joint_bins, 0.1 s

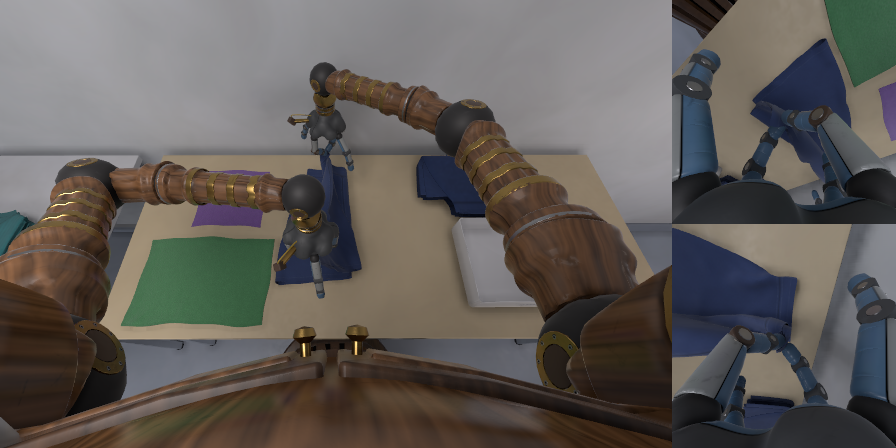R joints 10 72 -91 57 75 -79 92, 807 11 944, 0 1 -100, 74 -68 -1, 0, tips 0 -11 173, 115 0 177, 1 9 172, -116 0 177. L joints 38 67 -109 137 61 -94 19, 385 49 998, 0 0 -100, -14 99 0, 0, tips 0 8 176, 115 0 177, 0 -10 176, -116 0 177. Torso joints 479. Base. Camera 103 -1 1704, 46 -2 -89, -3 -100 0

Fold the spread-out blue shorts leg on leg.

125 127 128 124 126 130 128 0 128 128 128 128 128 128 128 128 128 128 128 128 135 128 122 128 124 132 126 0 128 128 128 128 128 128 128 128 128 128 128 128 128 128 128 128
